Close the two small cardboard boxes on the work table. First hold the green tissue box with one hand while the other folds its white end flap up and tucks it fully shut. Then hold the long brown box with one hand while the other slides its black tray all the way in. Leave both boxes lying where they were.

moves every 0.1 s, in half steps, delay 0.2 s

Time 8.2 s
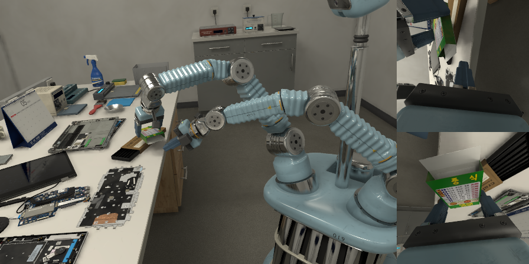C524 R443612516475586543414500449073e532560521 L461619493417552521551586491000e586576459

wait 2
L504494500
hold
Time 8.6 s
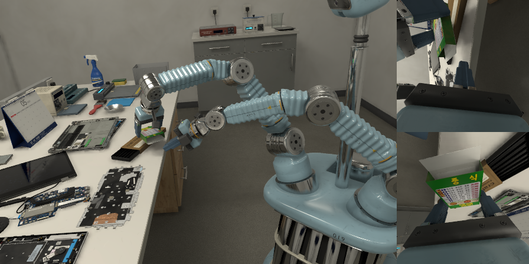C524 R443612516475587543414500449073e532560521 L461619493417552521551586491000e586575459

L504494500
hold
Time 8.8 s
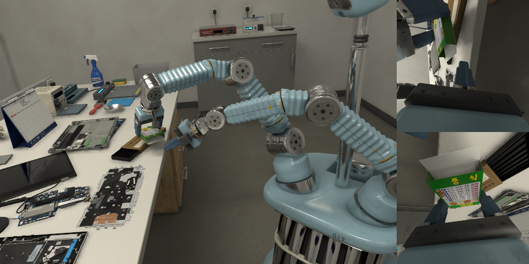C524 R443612516475587543414500450073e532560521 L461618493417552521551586491000e586575458

hold
L496496511
R502498501 L491494520
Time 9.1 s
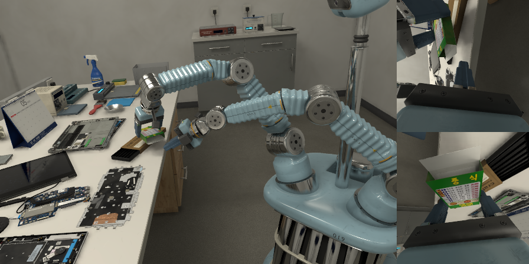C524 R443612516475587543414500450073e532560521 L462618493417552521551586491000e587575458

L491488520
L496478511
